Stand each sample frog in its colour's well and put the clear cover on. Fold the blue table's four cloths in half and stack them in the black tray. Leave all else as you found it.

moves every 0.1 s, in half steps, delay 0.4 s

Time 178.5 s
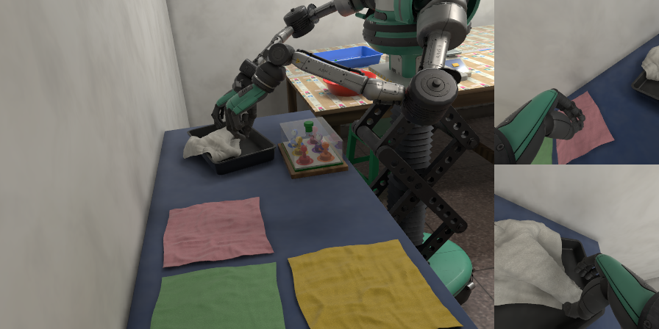C527 R468639605500600500405500530062t515508624i521585626m504586626r488585622l473588609e543564663 L487603492497600505599503510000t515458624i524450625m506450625r490458560l478459555e588580461

hold
R500500500
hold
hold
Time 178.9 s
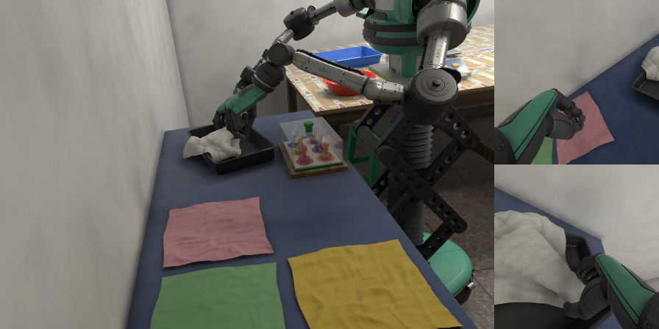C527 R468644605500600500404500530062t515508624i521585626m504586626r488585622l473588609e543565661 L487603491497600505599503510000t515458624i524450625m506450625r490458560l478459555e588580461

Rt500506500i500496500m500495500r500495500l500495500
hold
Ri500496500m500495500r500495500l500496500
Rt500504500i500495500m500495500r500495500l500496500
Rt500504500i500495500m500494500r500495500l500496500
Rt500504500i500495500m500494500r500495500l500496500
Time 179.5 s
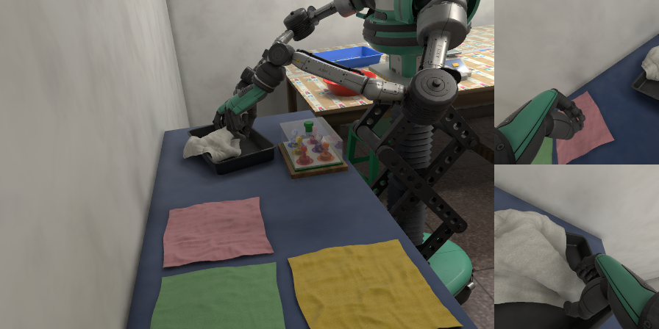C527 R468644605500600500404500530057t515511624i521583626m504583626r488583622l473584610e543566661 L487603492497600505599503510000t515458624i524450625m506450625r490458560l478459555e588580461

Rt500504500i500494500m500494500r500495500l500496500
Rt500504500i500494500m500494500r500495500l500496500
Rt500504500i500494500m500494500r500495500l500496500
Rt500504500i500494500m500494500r500495500l500496500
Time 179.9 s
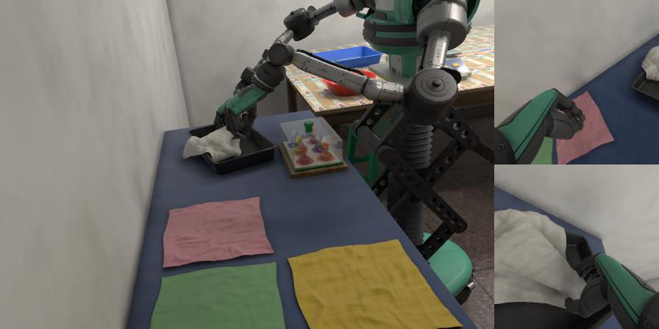C527 R468644605500600500404500530045t515516624i521577626m504576626r488576622l473579609e543566661 L487603492497600505599503510000t515458624i524450625m506450625r490458560l478459555e588580461

Rt500504500i500494500m500494500r500495500l500496500
Rt500504500i500494500m500494500r500495500l500496500
Rt500504500i500494500m500494500r500495500l500495500
Rt500504500i500494500m500494500r500495500l500495500
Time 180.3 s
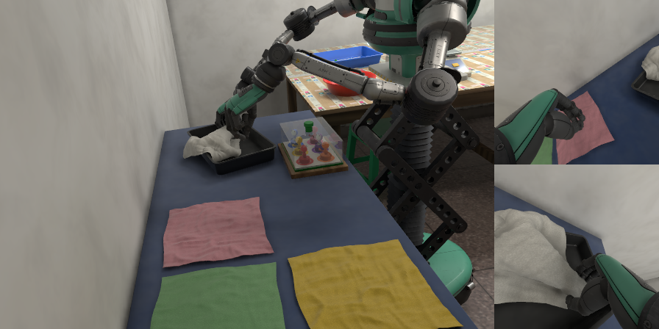C527 R468644605500600500404500530033t515521624i521570626m504568626r488570622l473574609e543566661 L487603492497600505599503510000t515458624i524450625m506450625r490458560l478459555e588580461

Rt500505500i500493500m500494500r500495500l500495500
Rt500505500i500493499m500494499r500495500l500495500
Rt500505500i500493499m500494499r500495500l500494500
Rt500505500i500494500m500494500r500494500l500494500
